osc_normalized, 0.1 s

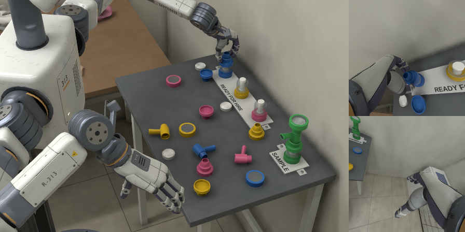R 400 -330 319, 0 0 -100, 100 0 0, 96, tips 15 -12 123, 21 106 124, 4 106 125, -13 107 122, -28 104 102. L 512 548 87, 0 -1 -100, -69 -73 1, 44, tips 15 -17 124, 24 -76 126, 6 -76 125, -10 -41 66, -21 -39 59. Base. Camera 561 -1046 1186, -11 74 -66, 99 14 -1

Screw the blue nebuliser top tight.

[0.000, 0.000, 0.000, 0.000, 0.000, 0.000, -1.00, 0.000, 0.000, 0.000, 0.000, 0.000, 0.000, 0.000, 0.000, 0.000, 0.000, 0.000, 0.000, 0.000, 0.000, 0.000, 0.000, 0.000, 0.000, 0.004, 0.000, 0.289, 0.08, 0.000, 0.000, 0.000, 0.000, 0.000, 0.000, 0.000, 0.000, 0.000, 0.000, 0.000, 0.000, 0.000, 0.000, 0.000, 0.000, 0.000, 0.000]
